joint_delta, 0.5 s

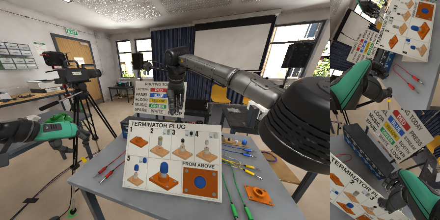R joints 116 -11 -85 35 -92 89 -145, 574 105 320, -25 -5 -97, 95 19 -26, 32, tips 15 24 125, 21 70 125, 4 70 125, -12 71 122, -28 73 109. L joints 102 120 -83 128 102 -52 -35, 378 433 228, 34 18 -92, -79 58 -18, 30, tips 15 -24 124, 23 -69 125, 6 -69 125, -10 -40 66, -21 -39 59. Torso joints 275. Base. Head 14 17. Camera 133 23 508, 90 23 -38, 24 -97 -2

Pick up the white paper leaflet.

R486500494509494484505501t500500499i500500500m500500500r500501500l500500500 L501500501499502499499501t500500500i500500500m500500500r500500500l500500500
